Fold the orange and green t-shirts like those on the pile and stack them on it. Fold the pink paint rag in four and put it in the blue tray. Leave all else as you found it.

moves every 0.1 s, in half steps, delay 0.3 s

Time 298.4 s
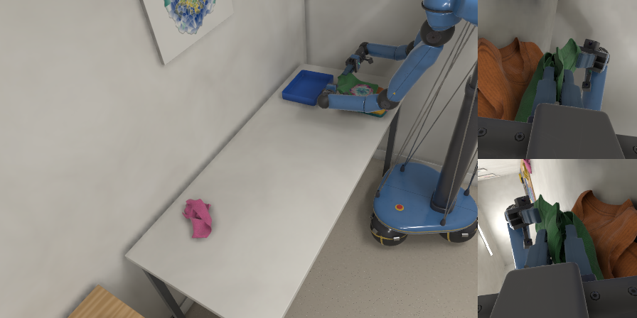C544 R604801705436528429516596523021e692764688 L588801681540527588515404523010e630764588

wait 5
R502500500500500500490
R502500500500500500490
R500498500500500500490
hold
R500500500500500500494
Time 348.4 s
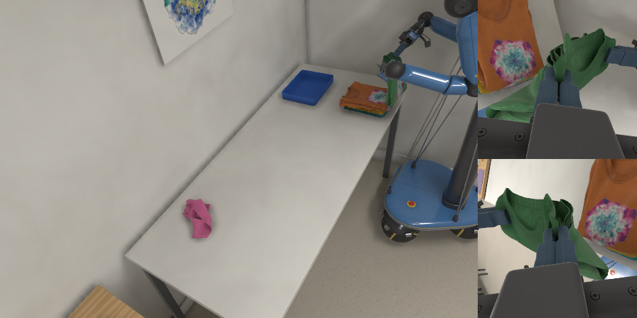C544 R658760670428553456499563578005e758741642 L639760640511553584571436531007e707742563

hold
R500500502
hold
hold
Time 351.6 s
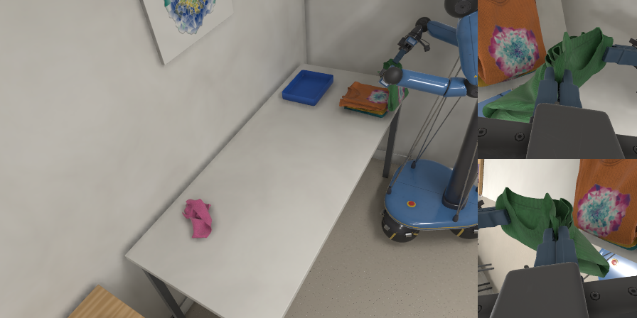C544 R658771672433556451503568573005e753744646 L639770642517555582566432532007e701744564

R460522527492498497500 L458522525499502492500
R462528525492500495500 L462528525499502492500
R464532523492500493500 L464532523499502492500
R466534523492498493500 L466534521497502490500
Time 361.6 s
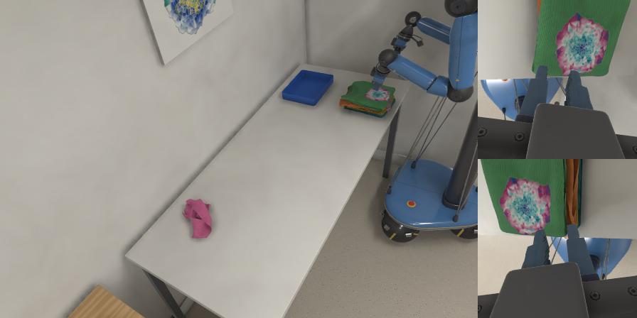C544 R663776681464593489547528584025e753745657 L632776634496592538557471577025e691746561

R500500500500500500500 L500500500500500500500
R498502500500500500500
L500500500500500500500
L500500500
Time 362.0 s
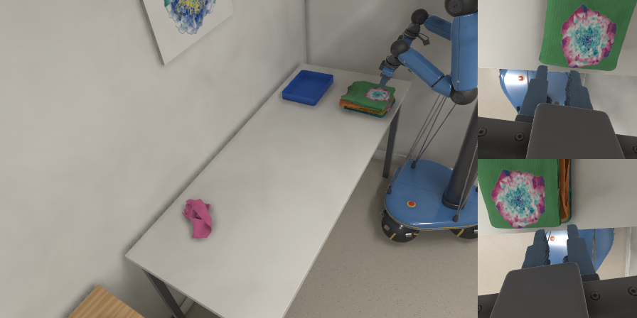C544 R666772679466594497548520585025e757745658 L636773632489594532558480579025e691745557

hold
hold
hold
L498500502
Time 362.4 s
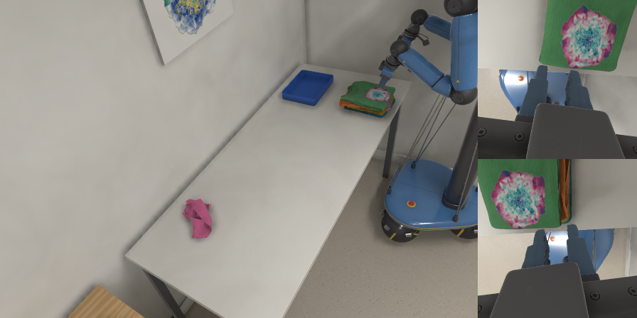C544 R666772679466594497548520585025e757745658 L636773632489594532558480579025e691745557

hold
L500500500
hold
hold
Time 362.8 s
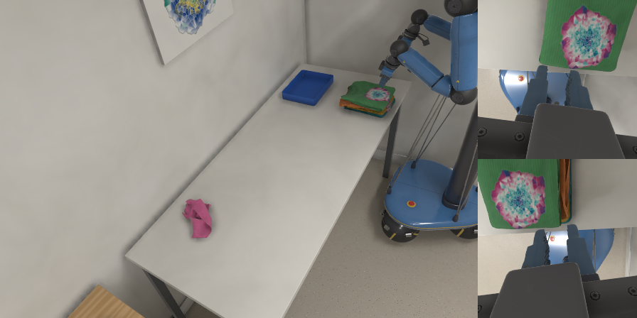C544 R666772679466594497548520585025e757745658 L635773633489594532558480579025e691745557

hold
B500502500
B500506500
B501511500
B502515500
B503519500
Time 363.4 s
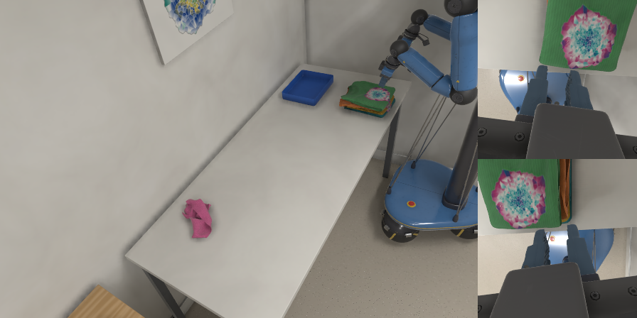C544 R665773678466594497548520585025e757745658 L635773632489594532558480579025e691745556

B503522499
B504526499
B504529500
B505533500
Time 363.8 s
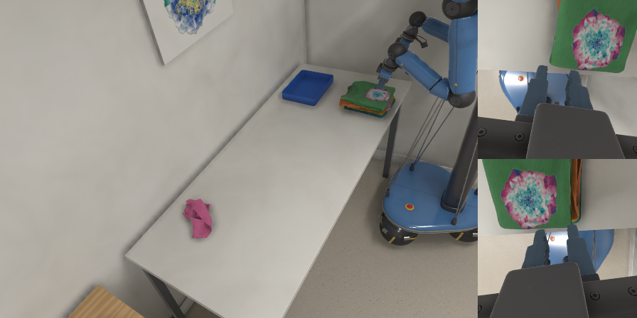C544 R660772672466594497548520585025e751745651 L630773626489594532558480579025e686745550

B505536500
B505539499
B506542499
B506545500
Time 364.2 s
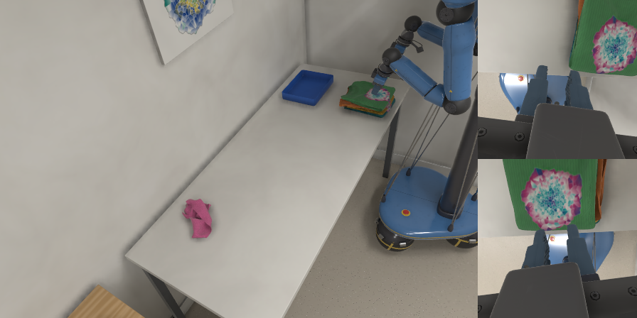C544 R651772661466594497549520585025e742745640 L621773615489594532558480579025e676745539

B507548500
B507550499
B507552499
B507555500
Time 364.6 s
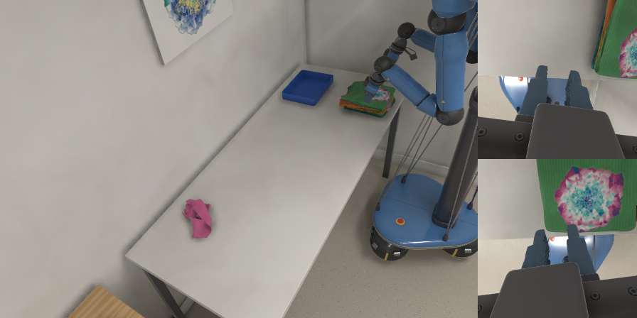C544 R638772645466594497549520585025e729745625 L608773599489594532558480579025e663745523

B508557500
B508559499
B509560499
B509562499
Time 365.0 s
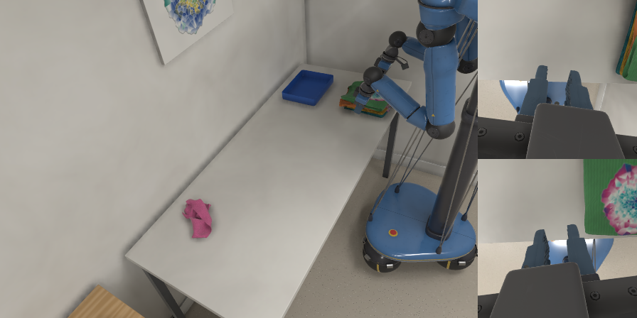C544 R622772627466594497549520585025e714745606 L592773581489594532559480579025e647745505

B509563500
B508563500
B509564499
B509565499
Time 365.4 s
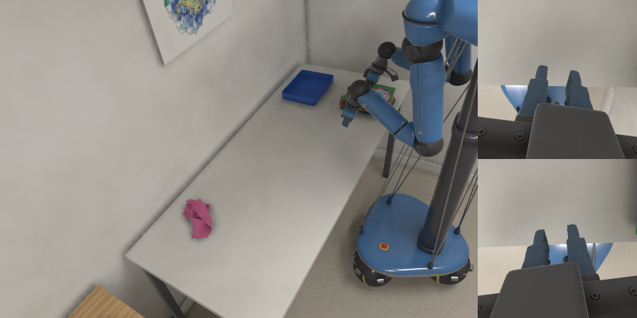C544 R604772605466594497549520585025e696745584 L574773560489594532559480578025e629745483

B509565499
B509565499
B509565499
B509564500
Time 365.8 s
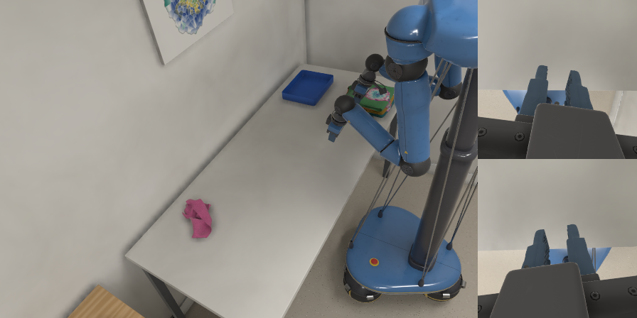C544 R586772583466594498549520585025e677745562 L555773537489594533559480578025e610745461

B509564500
B509563499
B508561499
B508560499
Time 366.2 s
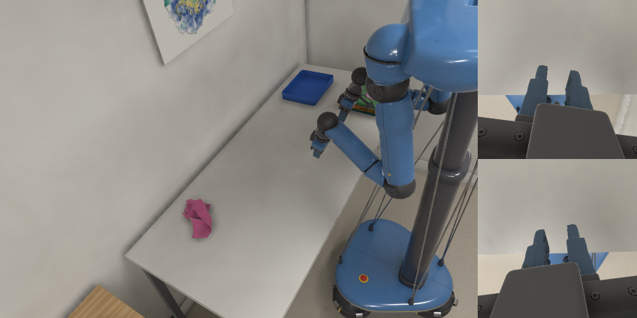C544 R567772561466594498549520585025e658745540 L536773515489594533559480578025e591745439

B508559500
B508557500
B508554499
B508552499
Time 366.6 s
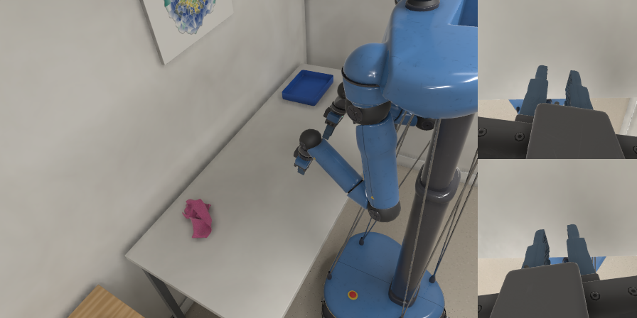C544 R549772540466594498550520585025e641745519 L519773495489594533559480578025e574745418

B507550499
B506548500
B506545500
B506542500
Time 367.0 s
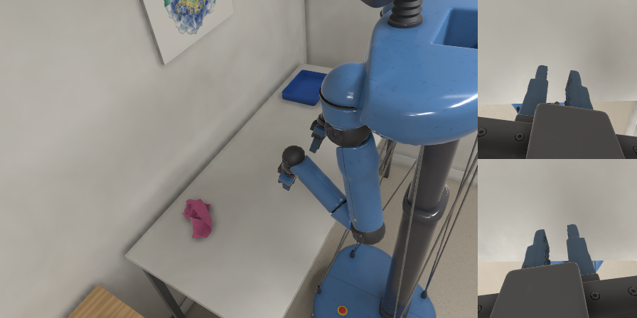C544 R534772523466594498550520584025e625745501 L503773477489594533559480578025e558745401

B505539499
B505536499
B505532500
B504529500
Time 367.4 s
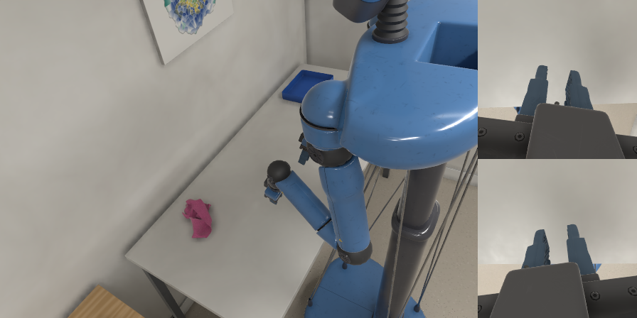C544 R522772508466594498550520584025e613745486 L491773462489594533559480578025e545745386

B503525500
B503521500
B503518500
B502515499
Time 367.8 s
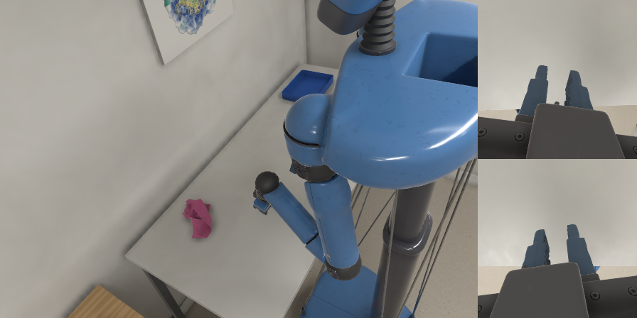C544 R513772498466594498550520584025e604745476 L482773452490594533559480578025e537745376

B501511499
B501506500
hold
hold
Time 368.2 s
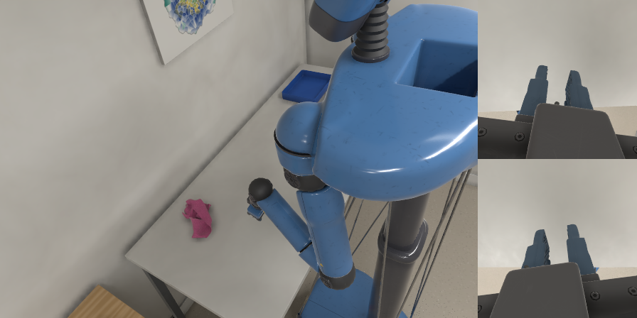C544 R508772493466594498550520584025e600745471 L478773447490594533560480578025e532745371

hold
hold
hold
hold
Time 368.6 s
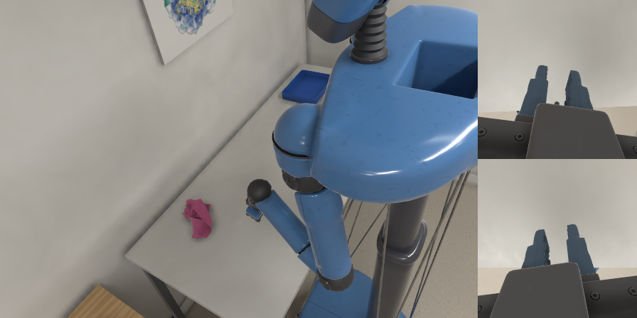C544 R508772493466594498550520584025e599745471 L477773447489594533560480578025e532745370

hold
hold
hold
R457490513502500504513 L463490517504500504513
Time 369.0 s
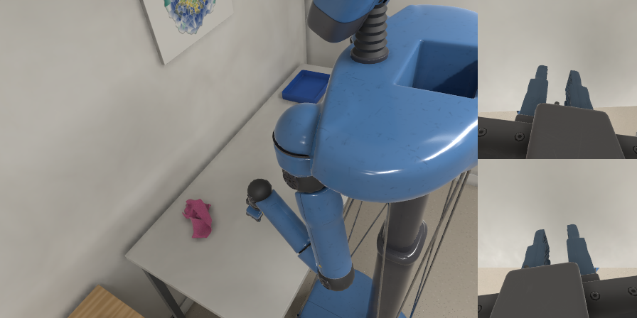C544 R508772493466594498550520584025e599745471 L477773447489594533560480578025e532745370

R412482525505500508500 L423482530505500508500
R393480532505498510500 L407480537505500508500
R393480532505498510500 L407480537507500509500
R395478530505498510500 L409480537507500509500
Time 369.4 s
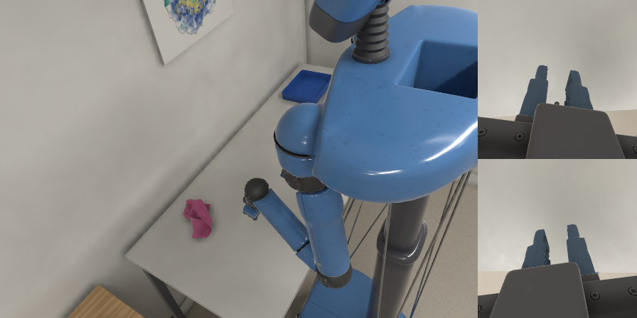C544 R499770495463593500549520585025e591747474 L470771450486593535560480577025e528747377

R400478526505498510500 L413478535507500511500
R404476527505500512500 L417476534507500511500
R402476529505500512500 L417476534507498511500
R400478528507500513500 L413478535509498511500
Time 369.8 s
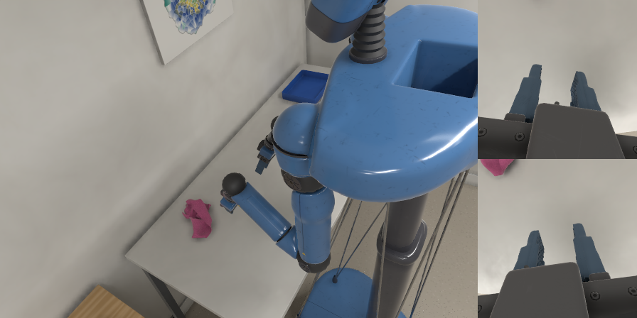C544 R476766502457590502546520586038e570748480 L449766459481590540562480576038e516748389

R398480528507498511500 L411478535507500509500
R398480528505498510500 L411478535507500509500
R399478530505500512500 L413478535507500511500
R402476529505500512500 L413478534507500511500
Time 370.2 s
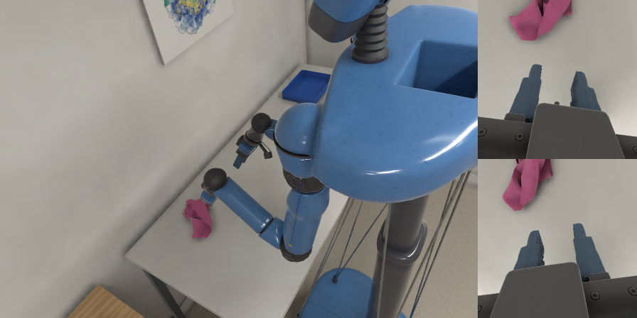C544 R453761508449586506544520588038e553745485 L430761467474586545563480575038e503746398

R410478527505500510500 L421478532507500509500
R445486516504500506500 L452486518506500506500
R484496505 L486494505
hold
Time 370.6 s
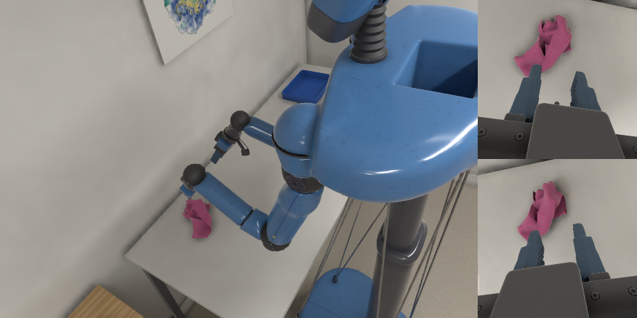C544 R431757515442581509542520588038e537738490 L411757475469581549564480574038e490742406

hold
hold
R500500500
R496502500
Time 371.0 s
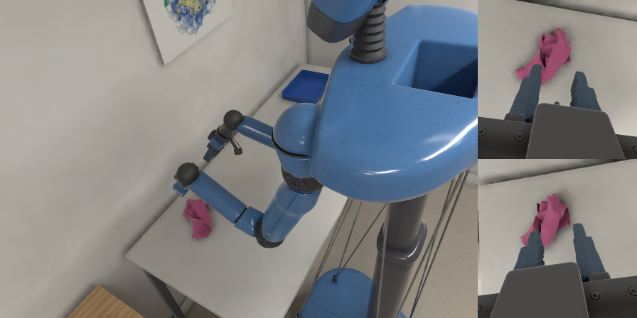C544 R429756516442581509542520589038e535738490 L409756475468580550565480574038e489742406

R496502500
hold
R500500500
hold
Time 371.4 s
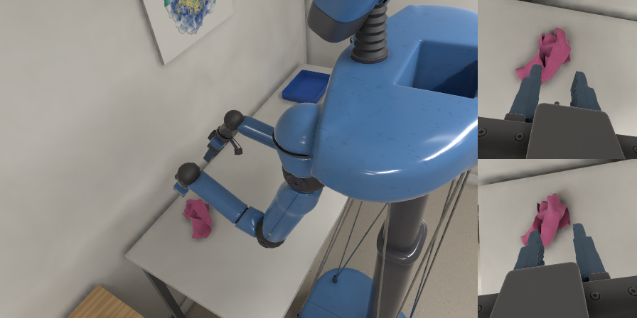C544 R429756516442581509542520589038e535738490 L409756475468580550565480574038e489742406

R502498500
R500502500 L500504500
R500512500e502514500 L500512500e500512500
R500526500e500528500 L500526500e498528502
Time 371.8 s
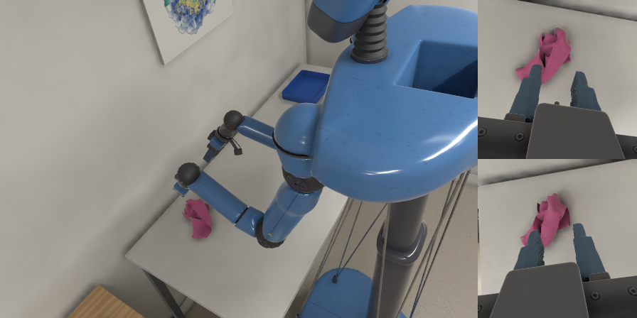C544 R429756516441581509542520589038e535738490 L409756475468580550565480574038e489742406

R500538500e500540500 L500536500e498538502
R500546500e502542500 L500546500e500542500
R500552500e504544498 L500552500e502542498
R500546500e502542500 L500546500e502542500
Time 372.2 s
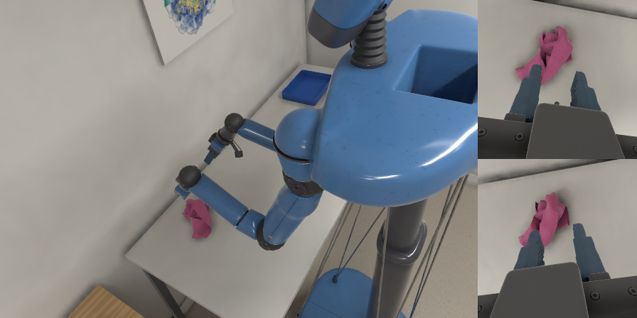C544 R429762516442581509542520589038e535743490 L409762475468580550565480574038e489747406

R502540500e500542500 L500540500e500540500
R502538500e500540500 L500538500e500540502
R500538500e500540500 L500538500e500540500
R500540500e500540500 L500540500e500540500
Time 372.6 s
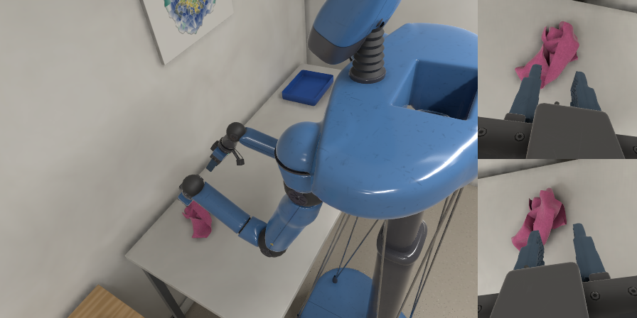C544 R429773516441581509542520589038e535752490 L409772475468580550565480574038e490756406

R500540500e502540500 L500538500e500540500
R500538500e502540500 L502538500e500540500
R500538500e500540500 L502538500e500540500
R502538498e502542500 L500540498e500540500
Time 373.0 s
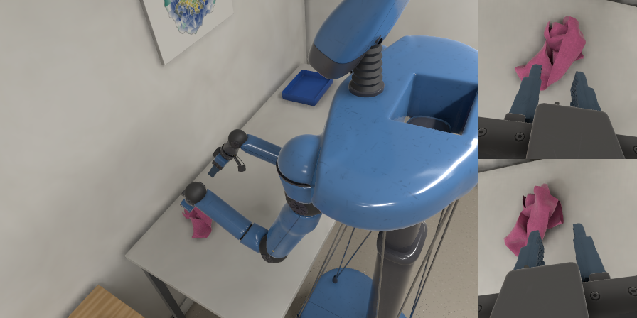C544 R429782516441581509542520589038e535761490 L409781475468580550565480574038e489765406

R502534498e500540500 L500534498e498540502
R500524500e496536502 L500522500e496536504
L500508500
hold
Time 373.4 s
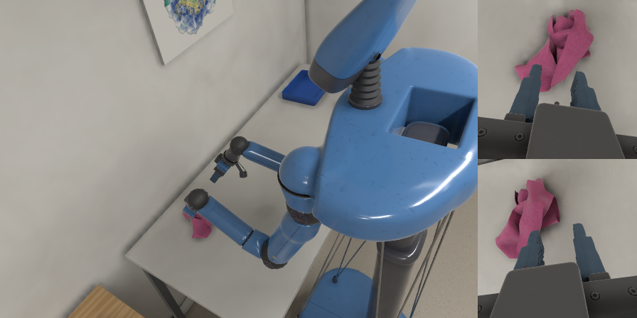C544 R429790516442581509542520589038e535770490 L409790475468580550565480574038e489774406

L502500500
hold
hold
L483518517498500502488
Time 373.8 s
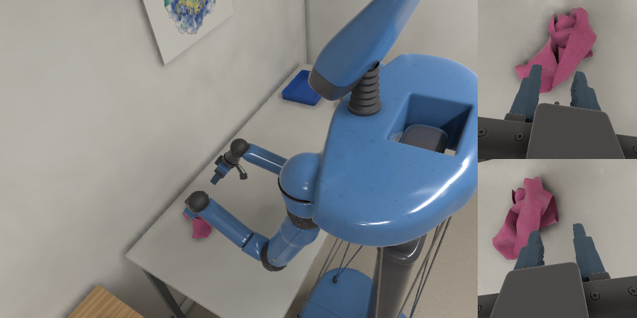C544 R429791516442581509542520589038e535773490 L409791475468580550565480574038e489777406

L465538533496498502500
L459544539496498502500
L459542541496500504500
L461540541496500506500
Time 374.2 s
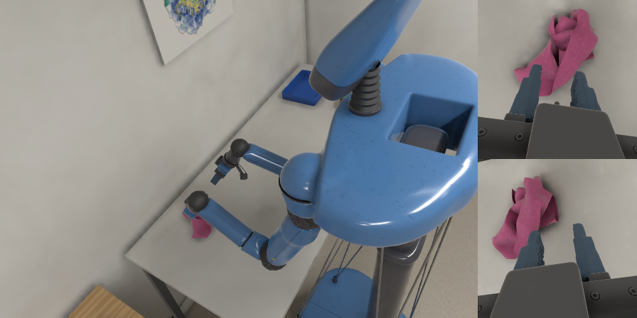C544 R429791516442581509542520589038e535773490 L405795479467581549564482574038e487775408

L461540537
L461542537498500504500
L461542539496500504500
L461542539496500504500
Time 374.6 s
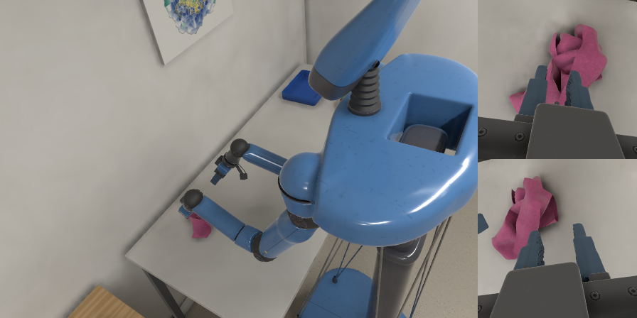C544 R429791516442581509542520589038e535773490 L396804488465581546565485575026e481771414

L463538537498500504500
L478522522
L494506506
hold
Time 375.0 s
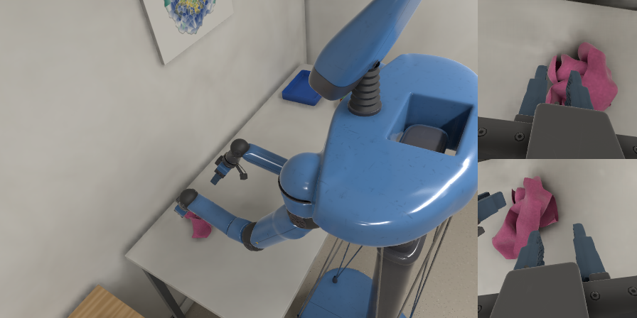C544 R429791516442581509542520589038e535773490 L388814496463582544565489575026e473764422

hold
hold
hold
L498500502
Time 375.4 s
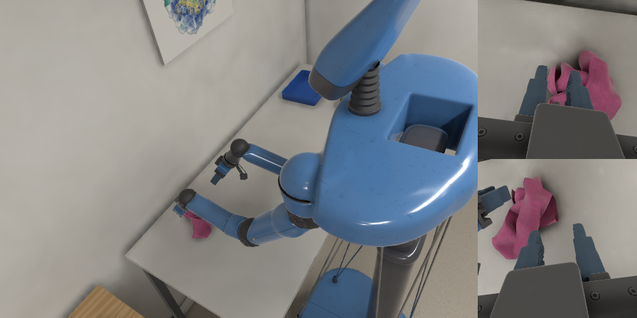C544 R429791516442581509542520589038e535773490 L387815497463582544565489575026e472763422

hold
hold
L500500498
hold
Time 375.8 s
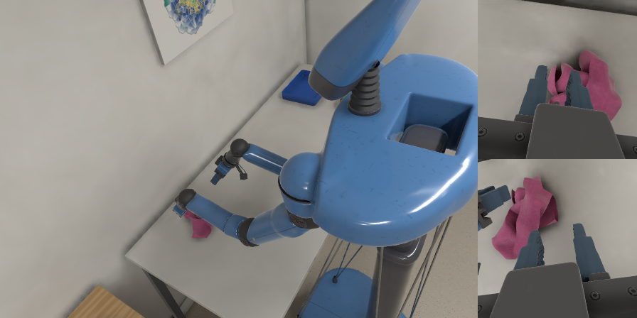C544 R429791516442581509542520589038e535773490 L387815497463582544565489575026e472763423

L498502500
L496518504
L492532505
L492534503
L492530503
L494524504
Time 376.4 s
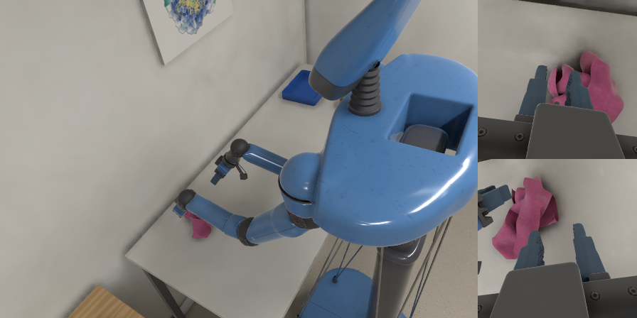C544 R429791516442581509542520589038e535773490 L386818498463582544565489575026e470762424

L494520504
L496520502
L496518502
L498512502
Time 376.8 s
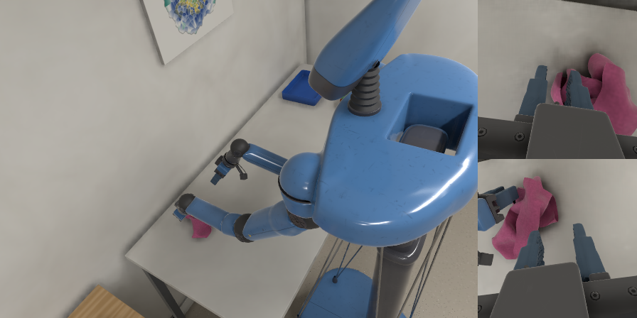C544 R429791516442581509542520589038e535773490 L384824499463582544565489575026e468759425

hold
hold
L502498502498500500474
L502498504
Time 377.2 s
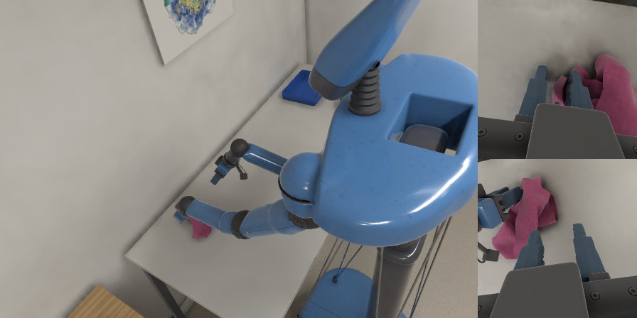C544 R429791516442581509542520589038e535773490 L383827499463582544565489575026e466757427

L504500506
L504500506
L504500504
L504500504
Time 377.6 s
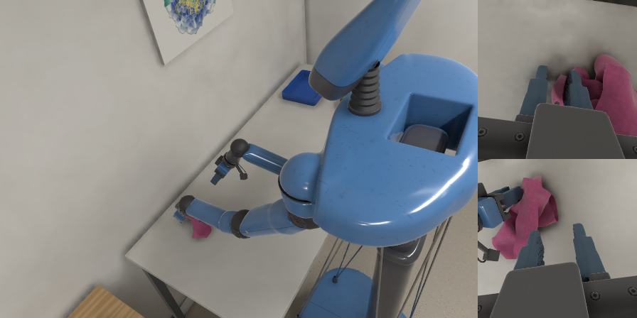C544 R429791516442581509542520589038e535773490 L383827500463582544565490575011e466756427

L504500502
hold
hold
hold
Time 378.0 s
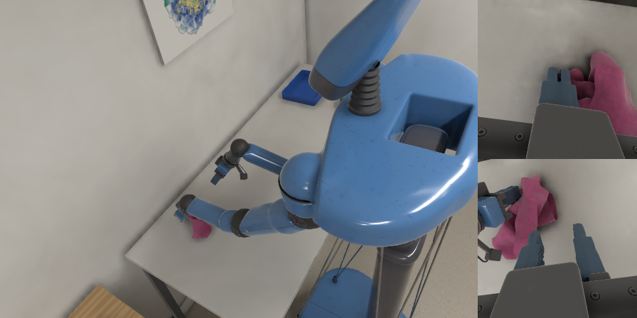C544 R429791516442581509542520589038e535773490 L384827501463582544565490575002e466756428

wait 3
R531502510 L506468498498500506500
R560504523502502498500 L510436497493500510500
R574506526502502496500 L514422495491498511500
R572504524502502496500 L517424493493498512500
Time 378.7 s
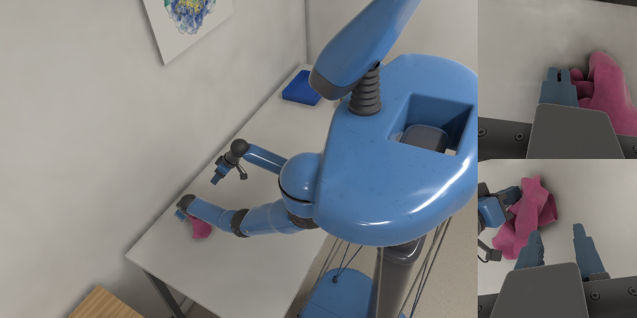C544 R431792517442581509542520589038e537774490 L385825501462582543565491575002e468758427

R570506523502502496500 L527432494497502510500
R568508523 L536438497503502508500
R569508521500500496500 L542440495506502506500
R571508519 L544440495506504506500
